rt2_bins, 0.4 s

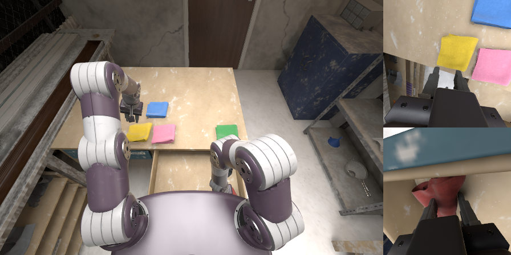R 219 -179 715, 0 -28 -96, -2 96 -28, 48. L 530 301 990, 6 26 -96, 1 -96 -26, 35. Base. Head 0 55. Camera 15 0 1652, 57 0 -82, 0 -100 0

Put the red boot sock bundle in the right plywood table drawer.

0 128 131 136 128 128 128 126 128 128 128 128 128 128 161 128 128 128 128 128
